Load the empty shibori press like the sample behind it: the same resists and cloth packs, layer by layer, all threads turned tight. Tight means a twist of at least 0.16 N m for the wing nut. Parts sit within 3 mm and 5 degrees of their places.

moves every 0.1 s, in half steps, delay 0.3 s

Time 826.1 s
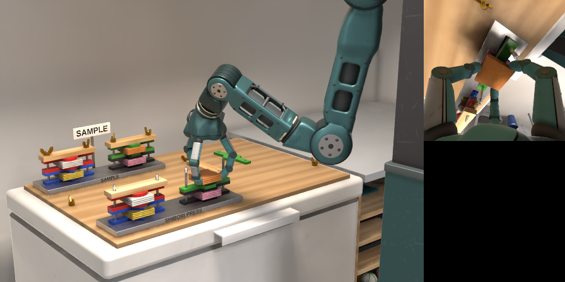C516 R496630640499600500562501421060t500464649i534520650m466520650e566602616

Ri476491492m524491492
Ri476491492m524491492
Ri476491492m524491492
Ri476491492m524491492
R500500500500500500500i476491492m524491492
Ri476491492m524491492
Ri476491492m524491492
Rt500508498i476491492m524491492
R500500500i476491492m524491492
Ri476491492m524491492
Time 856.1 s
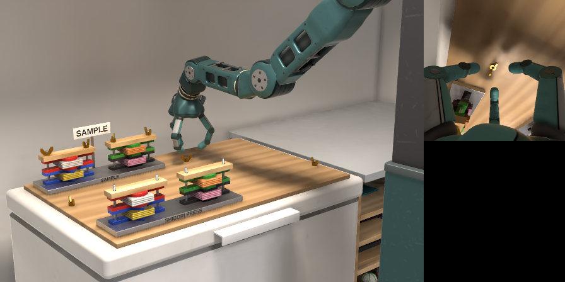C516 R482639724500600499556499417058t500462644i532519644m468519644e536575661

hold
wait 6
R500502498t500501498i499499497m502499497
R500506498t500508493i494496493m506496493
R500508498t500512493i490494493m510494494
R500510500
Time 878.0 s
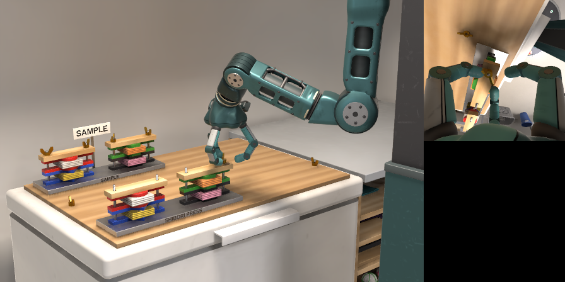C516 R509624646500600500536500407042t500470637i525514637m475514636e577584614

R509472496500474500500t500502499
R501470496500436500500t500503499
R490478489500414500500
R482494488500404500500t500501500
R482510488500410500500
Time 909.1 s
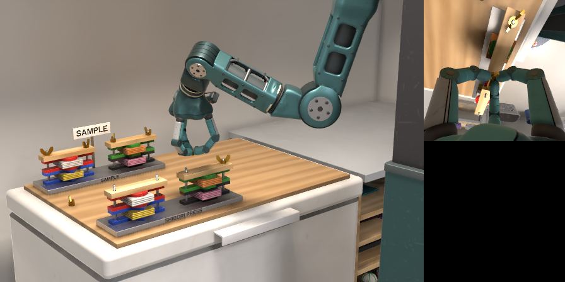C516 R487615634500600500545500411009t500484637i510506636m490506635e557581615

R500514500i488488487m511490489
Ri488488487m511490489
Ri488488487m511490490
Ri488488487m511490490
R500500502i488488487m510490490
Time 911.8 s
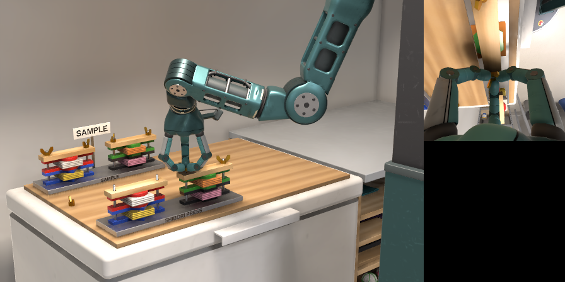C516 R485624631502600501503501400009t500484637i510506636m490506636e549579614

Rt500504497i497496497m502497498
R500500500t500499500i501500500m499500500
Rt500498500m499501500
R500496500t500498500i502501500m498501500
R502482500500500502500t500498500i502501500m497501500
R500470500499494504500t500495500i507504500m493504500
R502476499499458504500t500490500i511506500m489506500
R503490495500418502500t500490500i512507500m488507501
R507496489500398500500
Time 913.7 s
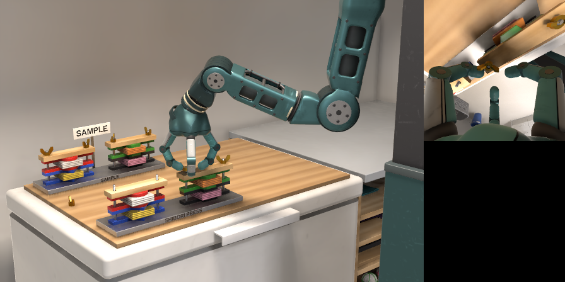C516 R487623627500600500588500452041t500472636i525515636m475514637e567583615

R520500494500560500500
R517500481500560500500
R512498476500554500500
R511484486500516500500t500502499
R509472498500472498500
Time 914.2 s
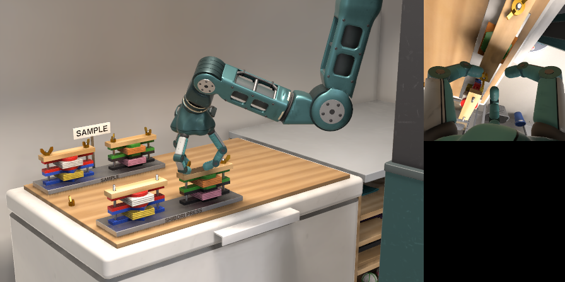C516 R490623629500600500550500413042t500470637i525515636m475514637e563583614

R500470500500436498500t500503499
R489478493500414500500t500503499
R482494488500404502500
R480510489500410502500
R487526495500444500500t500499500
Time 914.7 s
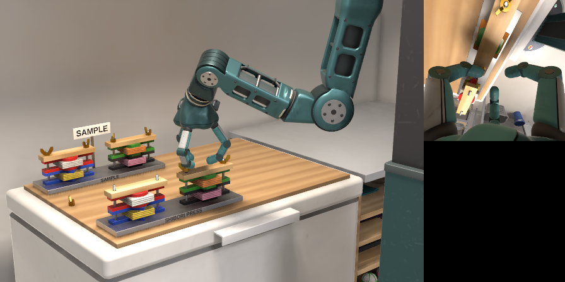C516 R491618626501600500568500427041t500471636i525515636m475514637e564583614

R493532503500482500500
R496524518500520500500
R494510527500546502500
R499500529500560502500
R508500520500562500500
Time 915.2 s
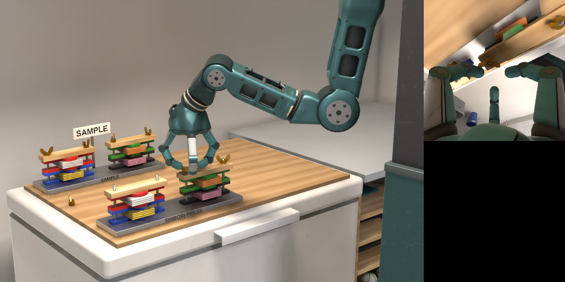C516 R488623625501600500592499460041t500471636i525515636m475514637e567583615

R517500508500562498500
R520500494500560498500
R517500481502560500500t500501500
R512498476502552500500
R511484486500516500500t500502500
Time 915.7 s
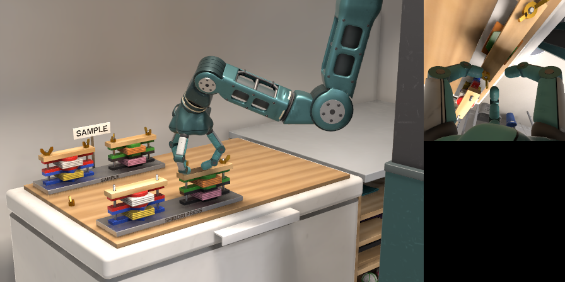C516 R489623630500600500559500419042t500470637i525515636m475514637e564583615

R509470498498474500500
R500470500500436500500t500503499
R489480493500414500500t500504498
R482494488500406500500t500501499
R480510489500410500500
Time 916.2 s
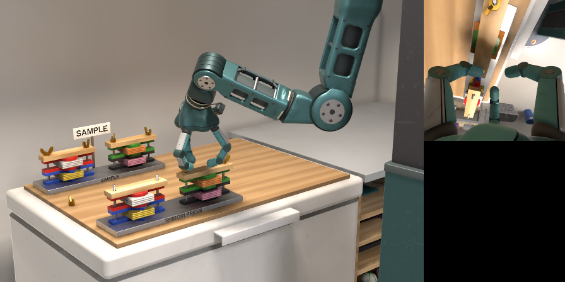C516 R492619627500600500555500416042t500471637i525515636m475514637e564583614

R485526494500442500500
R493532503500482502500
R496522518500522502500
R495510530500548500500
R499500529502558500500
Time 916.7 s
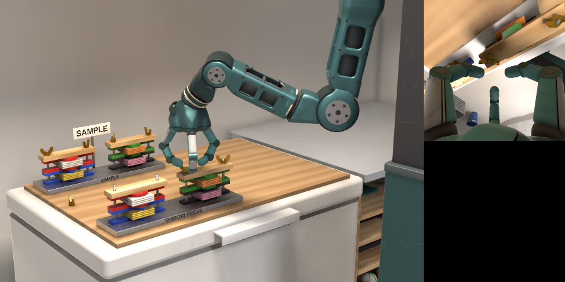C516 R488622625500600500592500461041t500472636i525515636m475514637e567583615

R508500518502560500500t500499501
R517500506500560500500
R521500497500562500500
R518500484500560500500
R512498476500552500500
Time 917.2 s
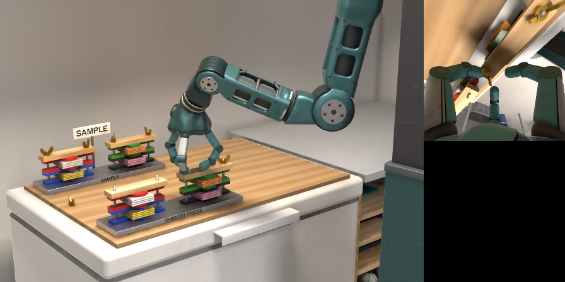C516 R488623630500600500568501426041t500471637i525515636m475514637e564583615

R510484486500516498500t500501499
R509472498500474498500
R500470498498436500500t500503498
R489480493500414500500
R480494489500406500500
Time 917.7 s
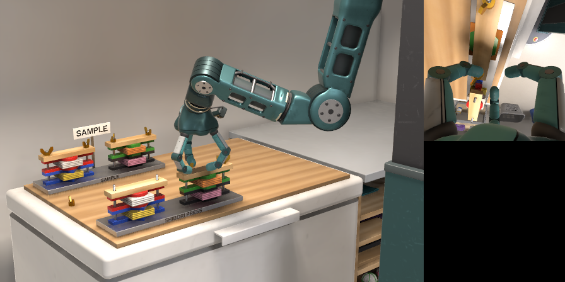C516 R492620627500600500543500410043t500469637i525515636m475514637e562582613

R480510489500410500500t500500501
R487524493500442502500t500499501
R493532503500482502500
R496524518500522500500
R495510530500548500500
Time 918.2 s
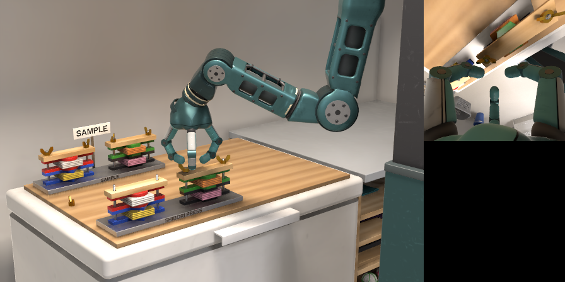C516 R488619625500600500591500459041t500472636i525515636m475514637e566583615

R499500529500558500500
R508500520500560500500
R517500506500560500500
R520500494502562500500
R516500483502560500500t500501499
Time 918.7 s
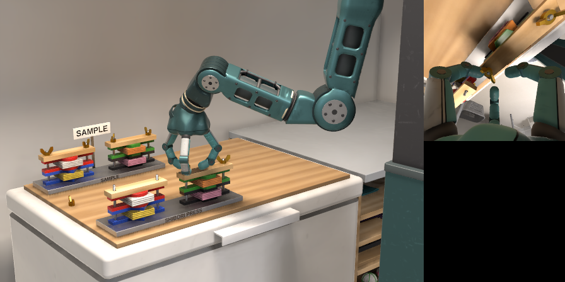C516 R488623630500600500572500430041t500471637i525515636m475514637e564583615

R512498476500552500500
R511484486500516500500
R511472498500480498500
R507476504500476500500t500503498
R503490503500488500500t500503499
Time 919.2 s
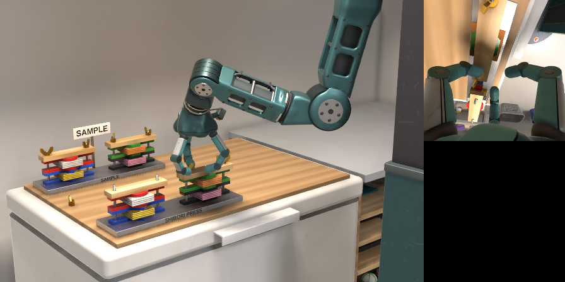C516 R491623627499600500535500406043t500469637i525515636m475514637e561582613

Rt500501500
hold
R496500499500494500500t500499501
R491494494500462500500
R486488490498426500500
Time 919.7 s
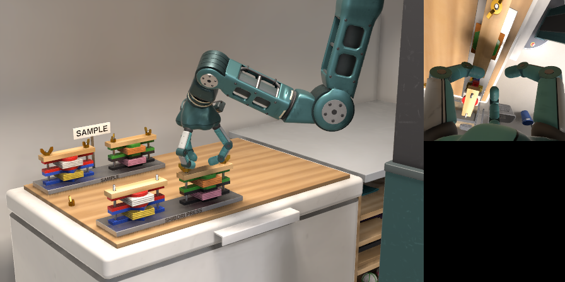C516 R492619627500600500547501411041t500472636i525515636m475514637e563583614

R482496488500408500500
R482508490500410500500
R489524495500442500500
R495532503500482502500
R496526518500522502500
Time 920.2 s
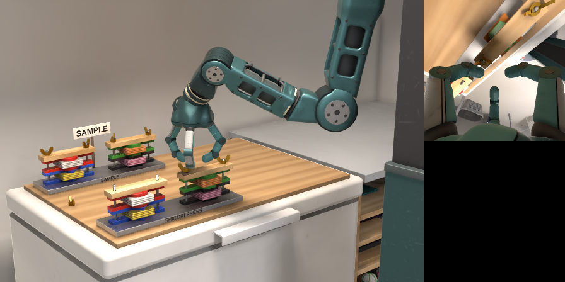C516 R489619625501600500588500453041t500471637i525515636m475514637e566583614

R493510529500548500500
R499500529500558500500
R508500518500560500500t500499500
R517500506500562500500
R519500496500562500500
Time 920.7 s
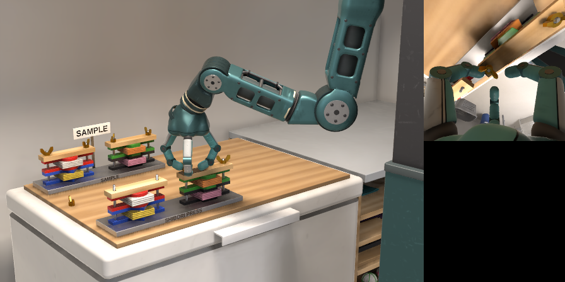C516 R487623629500600500579500438041t500472637i525515636m475514637e565583615

R518500484500560500500
R512498476500552498500
R510484486500516498500t500502499
R509470498500474500500
R500470498500436500500t500503499
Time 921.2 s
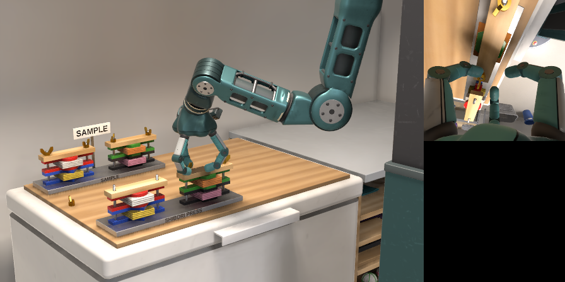C516 R491623628499600500540500408043t500469637i525515636m475514637e563582614

R490480491500414500500
R482494490500404500500
R480510489500410500500t500499500
R487524495500442502500t500499500
R493532503500482502500
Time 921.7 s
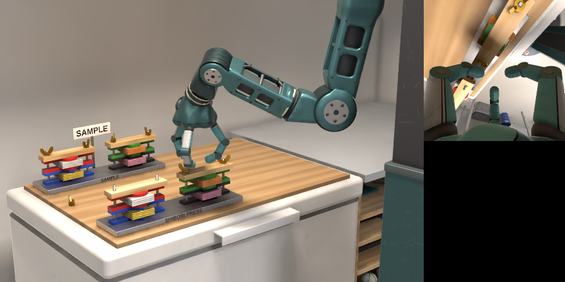C516 R490618625501600500580499440041t500472636i525515636m475514637e566583614

R496524518500522500500
R495510528500548500500
R499500529502558500500
R508500520502560500500
R515500508500562500500
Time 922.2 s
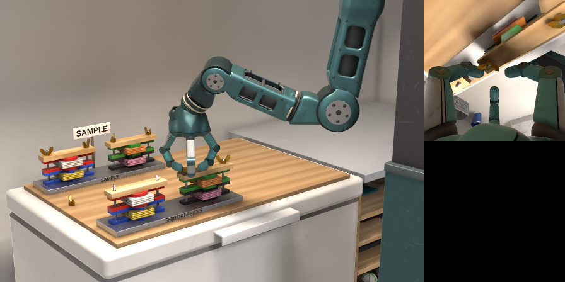C516 R487624627500600500588500452041t500471636i525515636m475514637e567583615

R521500497500562500500
R518500484500560500500t500501500
R512498476500552500500
R510484484500516500500t500502500
R509472498500474500500
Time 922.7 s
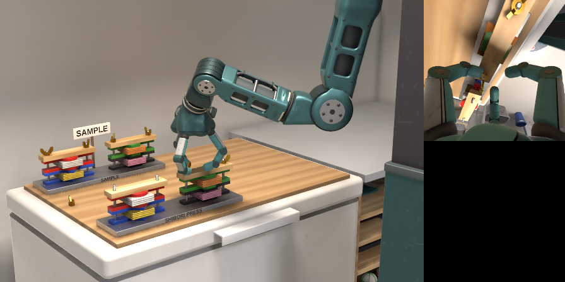C516 R490624629500600500549500413042t500470637i525515636m475514637e563583614

R500470500500436500500t500503499
R489478493500414500500
R480494487500404500500
R480510487500410500500t500500499
R487526493500442500500t500499500
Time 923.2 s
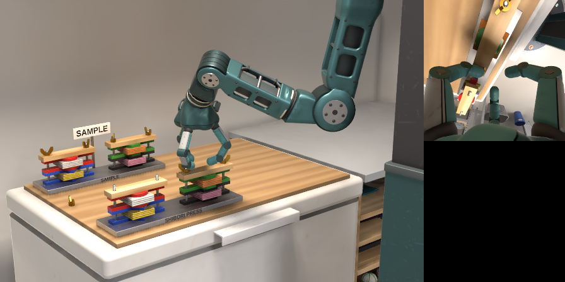C516 R491618626500600500568500427041t500472637i525515636m475514637e565583614

R493532503500482500500
R496524518500522502500
R495508530500548502500
R499500529500558500500
R508500520500560500500
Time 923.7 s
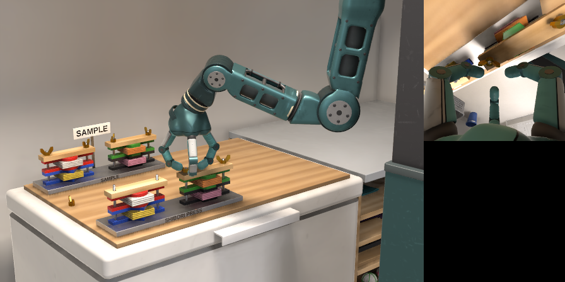C516 R488624626500600500590500456041t500471636i525515636m475514637e567583615

R515502508502562500500
R521502497500562498500
R519500482500560498500
R512496476500552500500
R510484486500516500500t500502499
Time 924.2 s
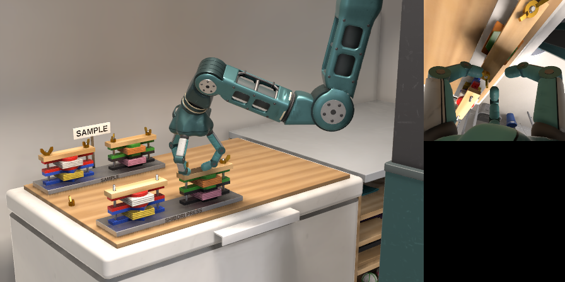C516 R489624630499600500559500419042t500470637i525515636m475514637e564583614

R509470498500474500500t500503499
R500470498500436500500
R490480491500414500500
R482494490500404500500
R480508489500410500500t500499500
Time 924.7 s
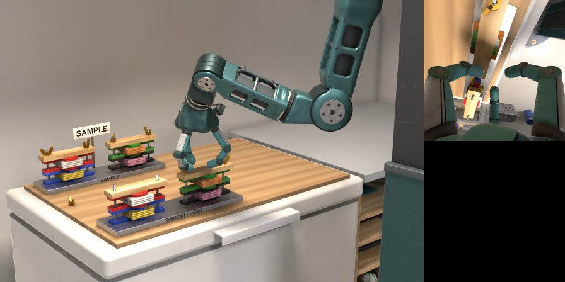C516 R492619627500600500555500416041t500471637i525515636m475514637e564583614

R485524494500444502500t500499500
R493534503500484502500
R495524513500528500500
R491510522500562500500
R491500522500578500500
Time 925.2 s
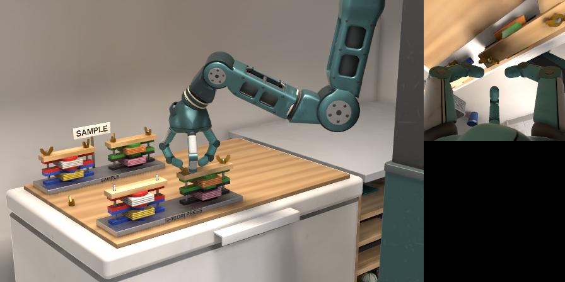C516 R488622625500600500592500461041t500471636i525515636m475514637e567583615

R496500516500580500500
R504500509502580500500
R509498504502574500500
R510484502500530500500
R507470506500478500500
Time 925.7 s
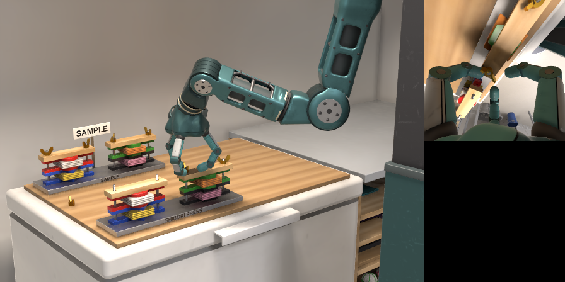C516 R486624629500600500556500417041t500471636i525515636m475514637e561582614

R500470508500436500500
R492480508500414500500
R488496507500406500500
R486508509500410500500
R492522506500442500500
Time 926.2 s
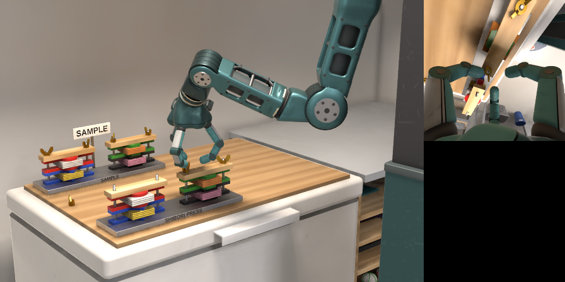C516 R487619630500600500561500421042t500471637i525515636m475514637e560582614

R497530503
R500526500
R500516500
hold
hold
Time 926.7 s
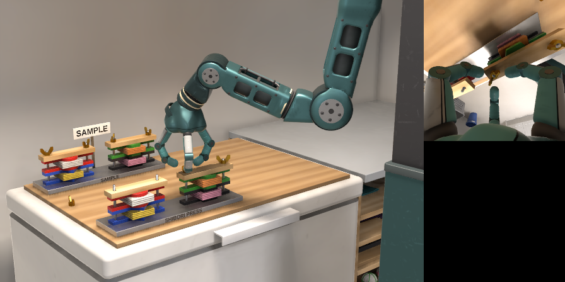C516 R485623632500600500592500462042t500471637i525515636m475514637e564583616

hold
hold
hold
R502500499
hold
hold
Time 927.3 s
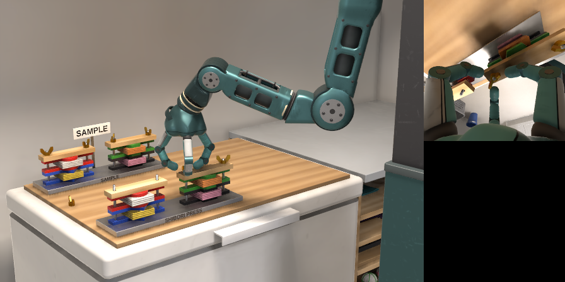C516 R485625632500600500592500461042t500471637i525515636m475514637e565583616

R500498502
hold
Rt500503500i498499500m503498500
Rt500505500i496498500m505497500
Rt500505500
Rt500504500i496498500m505497500
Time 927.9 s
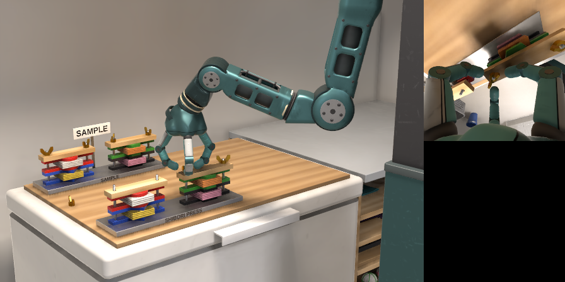C516 R485624632500600500592500461041t500471636i525514636m475514637e565583616

Rt500503500i496498500m505497500
Rt500503500i496498500m505497500
Rt500503500i496498500m505497500
Rt500504500i496498500m505497500
Rt500504500i496498500m505497500
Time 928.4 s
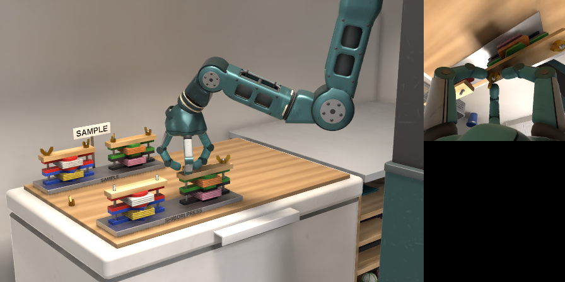C516 R485624632500600500592500461026t500478637i519511636m483510637e565583616

Rt500504500i496498500m505497500
Rt500504500i496498500m501500499
R500500500t500504500i496498500
Rt500502500i496497500
Rt500499500i495497500
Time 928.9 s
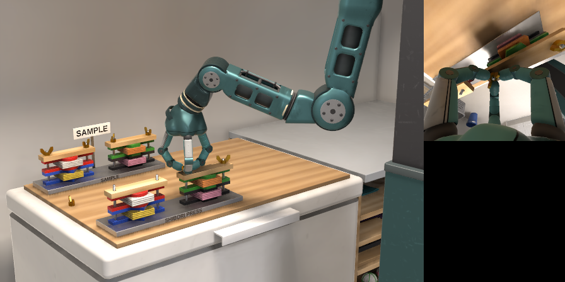C516 R486624631500600500592500461014t500484637i514508636m488507637e565583616

hold
Rt500501499i498499499
Rt500508495i493496493m508496495
Rt500513492i486492487m514492489
R498500500500502500500t500515490i482489483m517490486
R498500500500514500500i482489482
R498500500500530500500
R498500500500538500500
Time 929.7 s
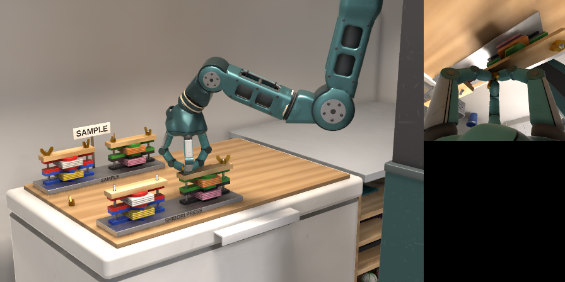C516 R486624632500600500592500461011t500485636i511507637m489506635e565583616

R498500500500540500500
R498500500500540500500
R498500501500538500500i484490484
R498500501500538500500
R498502501500540498500
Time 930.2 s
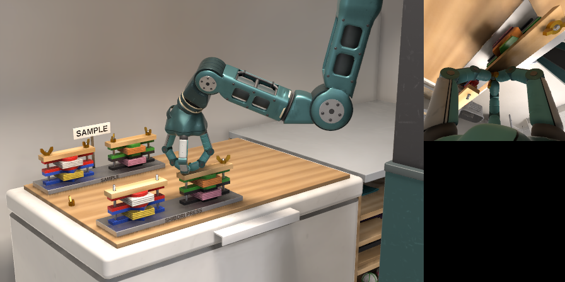C516 R486624631500600500578500437009t500484637i510506636m489506636e564583615

R500502502500540498500
R500502502500540500500
R500502502500540500500
R499502504500542498500
R499502504499542498500i485490485m516490485
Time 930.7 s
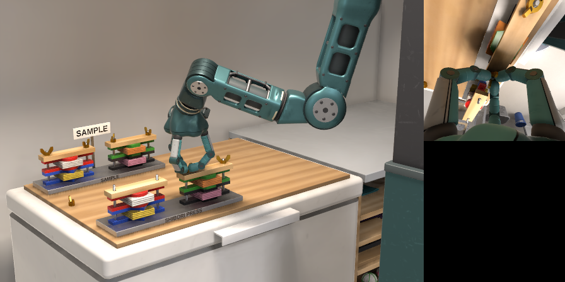C516 R486624631500600500552500415009t500484637i509505636m489506636e559582615

R499502504500540500500
R497502505500526500500i486491486m516489484
Ri487491487m516489485
Ri487491487m516489484
Ri487491487m516489484
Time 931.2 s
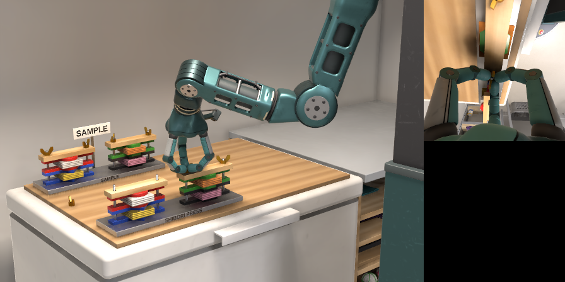C516 R486624631499600501521501402009t500483637i508505636m489506636e554581614

Rt500513492i490493491m512491489
Rt500504497i496497497m505497496
R498500508t500499500i501500500m499500500
R498498508t500498500i501501500
R496498507t500498500i502501500m498501500
R497498505t500497500i503502500m498501499
R495494505t500495500i507504501m494503500
R494480507t500491500i512507501m488507500
R494462507500504502500t500487501i516509501m483510499
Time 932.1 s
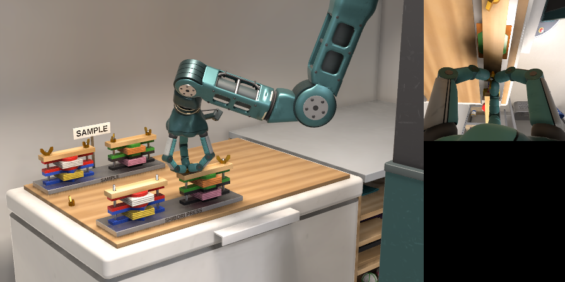C516 R486624631500600501519501402012t500482637i509505636m488507637e554580614

R493440511499510504500t500491500m484509498
R496430516501516506500t500496500m492504499
R494444525504526511500m500500501
R492470533504536517500t500501499
R489486545505546524500m503498501
